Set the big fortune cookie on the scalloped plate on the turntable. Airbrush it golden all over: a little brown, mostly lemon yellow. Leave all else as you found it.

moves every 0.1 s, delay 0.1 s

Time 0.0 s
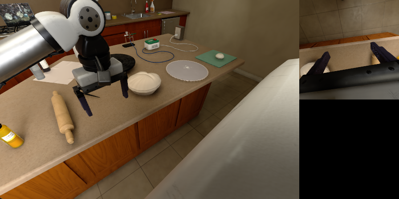C542 R467570324500600500423500436110e406544265 E460542

hold
R500497500
R500490500e500491500
R500482500e500482500
R500477500e500477500
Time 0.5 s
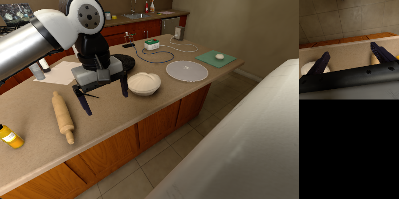C542 R467570324500600500423500436110e406544265 E460542

R500478500e500478500
R500482500e499480500
R500490500e499488500
hold
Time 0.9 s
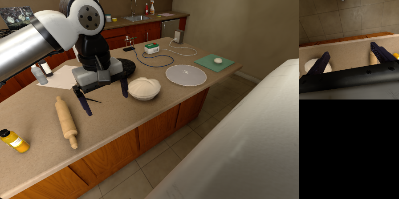C542 R467571324500600500423500436110e406544265 E460542

hold
R500499500
hold
hold
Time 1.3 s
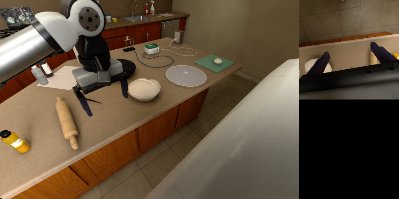C542 R467570324500600500423500436110e406544265 E460542

E510500
E535500
E568500
E599500
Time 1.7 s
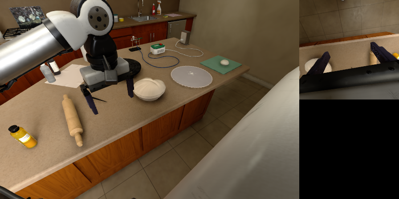C542 R478570327500600500416500446110e411544275 E466542

E616500
E616500
E596500
E562500
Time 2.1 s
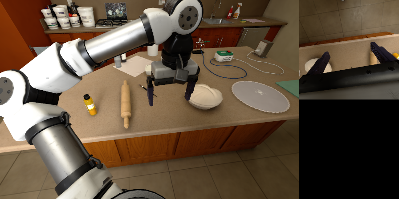C542 R525570325500600500400500490110e442544310 E494542

hold
hold
hold
hold
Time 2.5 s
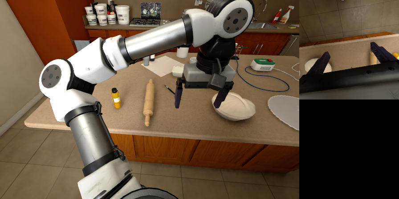C542 R535570322500600500400500501110e451544316 E500542

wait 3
B500499500
B499497500
B498494501
B496491501
B495488501
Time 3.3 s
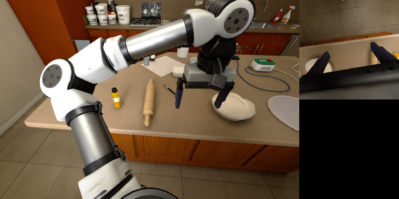C542 R535570322500600500400500501110e451544315 E500542

B495485501
B495482502
B493480502
B492478502
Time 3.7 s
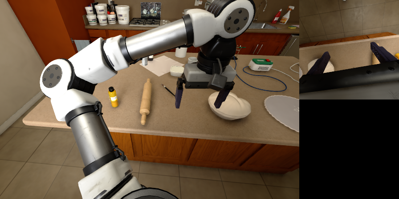C542 R535570322500600500400500501110e452544315 E500542

B491476503
B491473503
B490471503
B489469503
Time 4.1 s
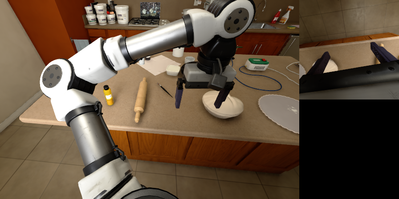C542 R536570322500600500400500501110e452544315 E500542

B488467503
B488465503
B488463504
B487462504
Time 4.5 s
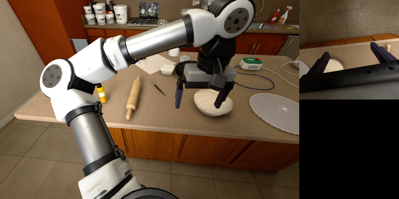C542 R535570322500600500400500501110e452544315 E500542

B486460504
B485459504
B485457504
B485456504
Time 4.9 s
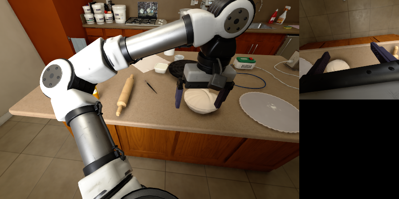C542 R535570322500600500400500501110e453544315 E500542

B485456505
B484455505
B484454505
B484454504
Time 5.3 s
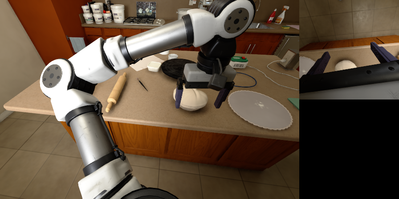C542 R536570322500600500400500501110e453544315 E500542

B484454504
B484453505
B484453505
B484454505
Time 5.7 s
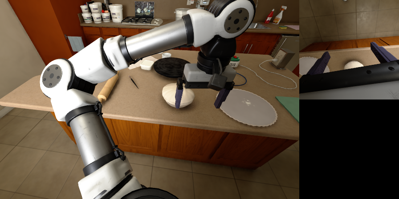C542 R536570322500600500400500501110e451544316 E500542

B484454504
B484454505
B484455505
B485456504
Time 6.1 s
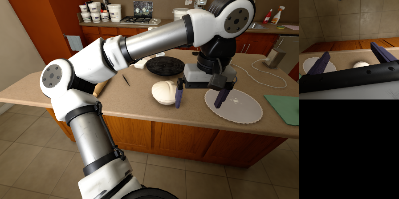C542 R535570322500600500400500501110e451544316 E500542

B485458504
B486459504
B486460504
B487461504
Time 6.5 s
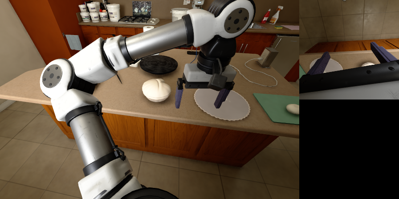C542 R535570322500600500400500501110e453544315 E500542

B487463504
B487464504
B488466503
B489468503
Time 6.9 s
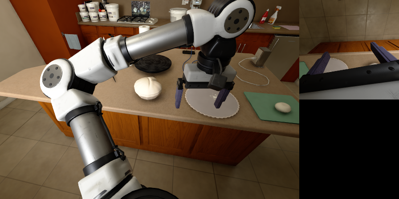C542 R535570322500600500400500501110e451544316 E500542

B490471503
B491473503
B491475502
B492477502
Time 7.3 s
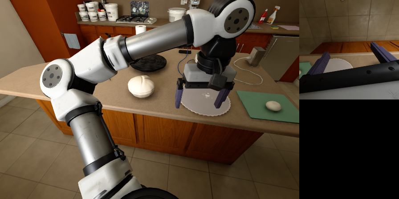C542 R535570322500600500400500501110e451544316 E500542

B493480502
B494483502
B495485502
B496487501
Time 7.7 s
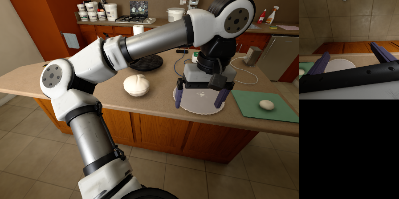C542 R535570322500600500400500501110e450544316 E500542

B496490501
B497493501
B498496501
hold
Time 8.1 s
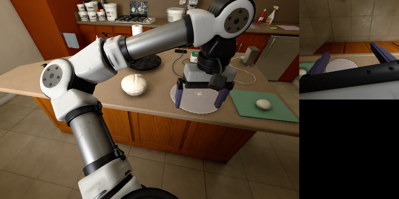C542 R535570322500600500400500501110e451544316 E500542

hold
hold
hold
R502501498499499499500
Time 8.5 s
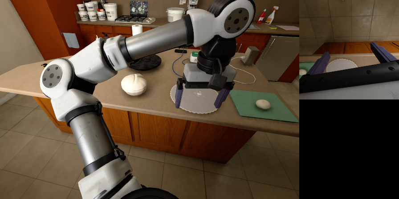C542 R535570322500600500400500501110e451544316 E500542

R505502495496499497500
R508503492493498495500e498503500
R511503489491496493500e497503499
R514503485489495491500e496506500
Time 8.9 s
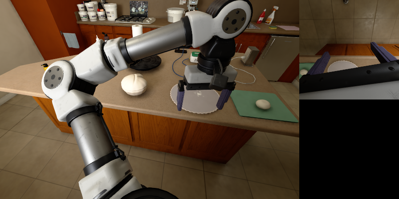C542 R537571320504600495400504499110e450545316 E500542

R518502482486494490500e496508501
R521499479482492488500e495510501
R523495477479490487500e494512501
R525490476476488486500e493512500
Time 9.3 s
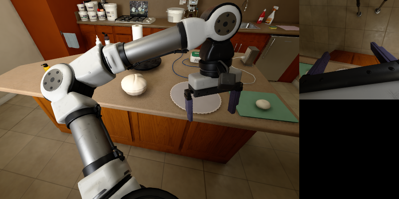C542 R546572311522594472403519485110e448549316 E500542

R528484477473486486500e493513500
R529476479469484485500e492516500
R529468484465482485500e492518500
R528461491462480486500e492519500
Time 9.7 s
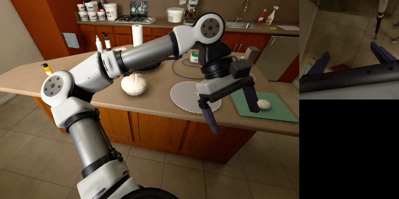C542 R558564301548569446414525456110e445554316 E500542

R527454501458479488500e491521500
R525450514454478489500e491521499
R521448528450477490500e491522498
R516451543447477491500e490523497
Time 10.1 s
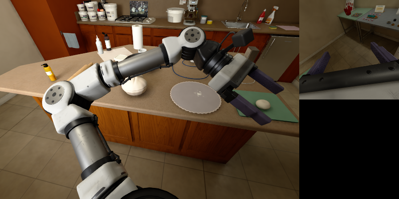C542 R569544303575520437436497423110e442562316 E500542

R511457557445478493500e491522497
R508468568444478495500e494522498
R506481575444479496500e496521499
R505496576446480498500e498518500
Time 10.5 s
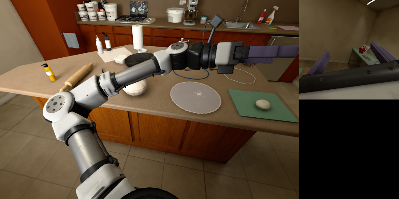C542 R574528327591473468459439432110e439571315 E500542

R506510570450482501500e501515502
R510522559455483504500e503511504
R515530547461484507500e507503507
R520536533467485510500e512499510
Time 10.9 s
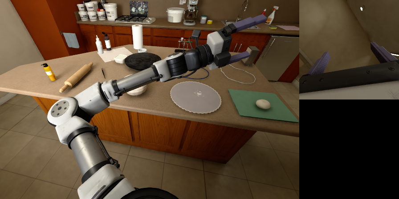C542 R578534355595471514474406480110e440574317 E500542

R523540519473486514500e516494512
R522540508478487518500e519490513
R520541498482489520500e521487513
R516541492485490521500e520486512
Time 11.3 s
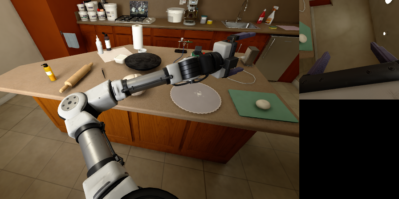C542 R587548362593497537492401511110e446572321 E500542

R510541490486490521500e521489512
R503540490487490521500e520491511
R496538491487489520500e518490509
R490536494488488519500e516493508
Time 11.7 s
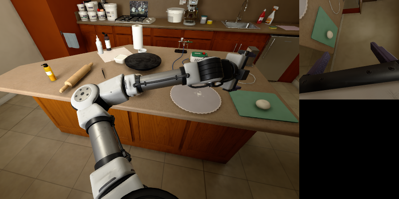C542 R591567358580537547521409535110e456567326 E500542

R485533497489487517500e516499508
R481530499489486515500e515501507
R478527501490485514500e514505507
R477524503491484512500e512505506
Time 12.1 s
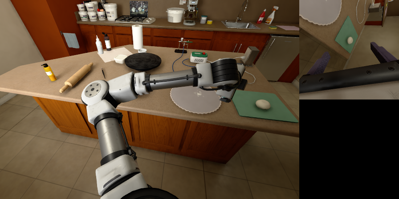C542 R584581357558562553533423554110e462568329 E500542

R477522504492484510500e511505505
R476519505493484509500e509506504
R477516505494485508500e509507504
R479513504495486507500e509508504
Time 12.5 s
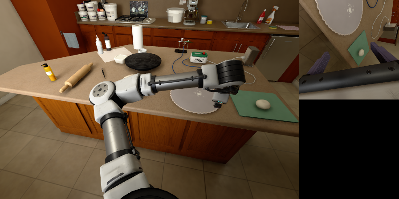C542 R574589359535575556529434569110e466570331 E500542

R481511503496487506500e509509504
R484510501496489505500e507508503
R487508501497491505500e504503502
R489506501498493504500e503501501
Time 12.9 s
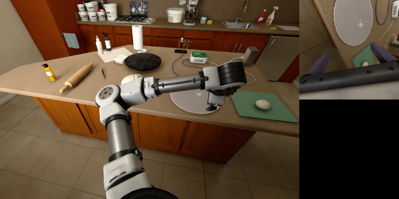C542 R566595360519581556521441578110e468574332 E500542

R492503501499495503500e502501501
R495502500499497501500e503504501
hold
R499500500500499500500
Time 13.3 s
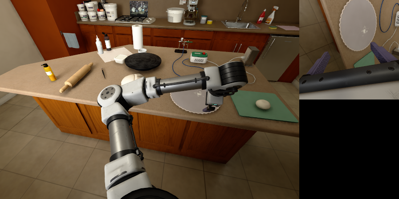C542 R563597360513582556518443580110e469576333 E500542

R500500500
hold
R500500501500500500460
R503509513500500500460e496490498
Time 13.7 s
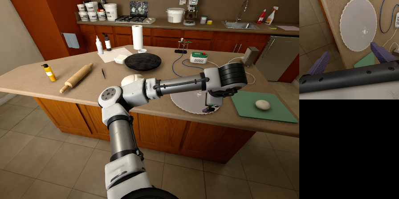C542 R563597360512582556517443580110e469576333 E500542

R507521531500500500460e499492499
R509528543e505505502
R510529546500501500460e507512503
R510530545500501500460e511520505
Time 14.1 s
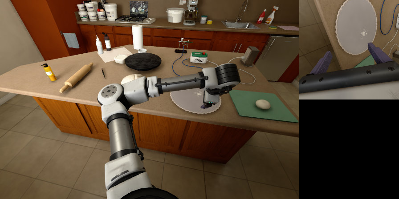C542 R566604371512582556517443580090e470574333 E500542

R510529546500500499460
R510529546501500499460
R510530545501500500460
R509530541501500500468
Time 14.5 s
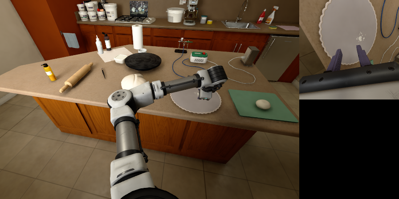C542 R571618393512582556518443580025e478583335 E500542

R508530535
R506530526
R504530519
R502522512
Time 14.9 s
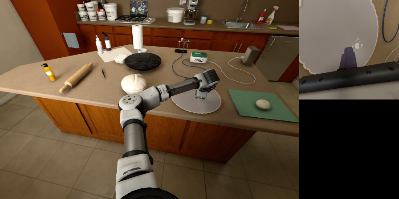C542 R574631406512582556518443580000e484590336 E500542

hold
hold
hold
R500500500
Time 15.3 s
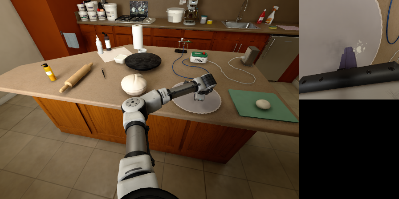C542 R574635408512582556518443580000e485591336 E500542

R500502500
R500504500
R500506500
R500506500e500500500
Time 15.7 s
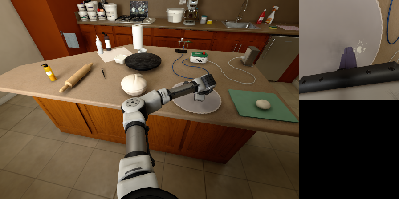C542 R574635408512582556518443580000e485591336 E500542

R500506500e500500500
R500506500e500500500
R500506500e501503500
R500506500e499504499
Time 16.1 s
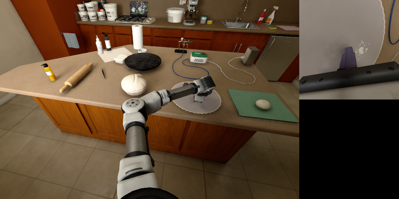C542 R574638408512582556518443580000e485592336 E500542

R500506500e501503500
R500500500
hold
hold
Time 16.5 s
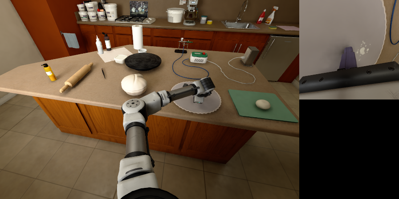C542 R574639408512582556518442580000e484592336 E500542

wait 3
R500502500
R500503499
R498503492
R496503483
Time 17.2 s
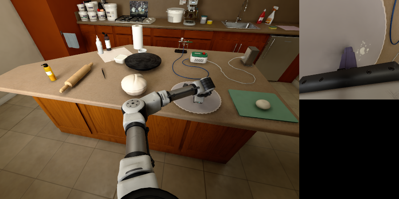C542 R574639407512582557518442580000e484593335 E500542

R495503479499500500500
R495503479
R496504479499500500500
R496504478
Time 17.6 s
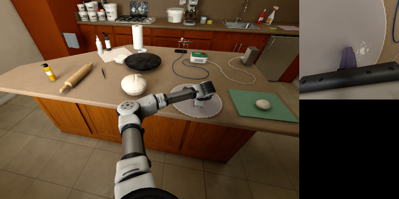C542 R572639398512581557517442580000e479594334 E500542

R496504478
R495504478
R495504478
R496504480e490501497
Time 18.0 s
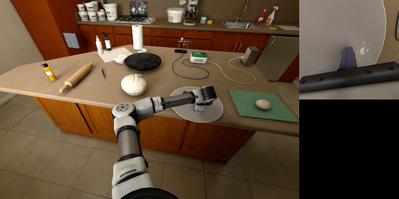C542 R570639389513581557517442580000e474596333 E500542

R497504487e495498499
R499503494499500500540
R499495493
R497487487500500500500
